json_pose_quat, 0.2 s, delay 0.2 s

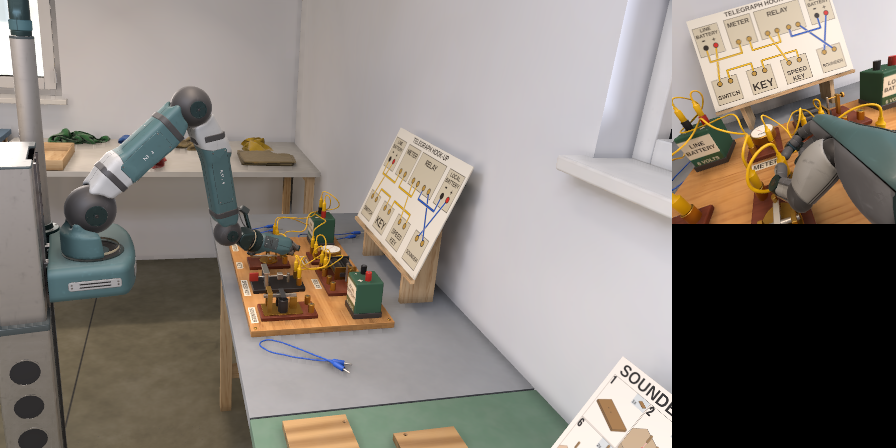R 601 145 72, 50 67 -54, 80 -60 0, 0, tips 18 35 106, 19 58 108, 6 43 66. Base. Camera 38 -1443 755, 39 86 -33, 92 -39 7
{"arm": {"position": [0.601, 0.145, 0.072], "rotation": [0.214, -0.786, -0.393, -0.427], "gripper": 0.000, "thumb": [0.018, 0.035, 0.106], "index": [0.019, 0.058, 0.108], "middle": [0.006, 0.043, 0.066]}, "base": [0.000, 0.000, 0.000]}

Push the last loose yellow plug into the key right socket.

{"arm": {"position": [0.601, 0.145, 0.068], "thumb": [0.021, 0.059, 0.089], "index": [0.024, 0.035, 0.091], "middle": [0.006, 0.044, 0.063]}}
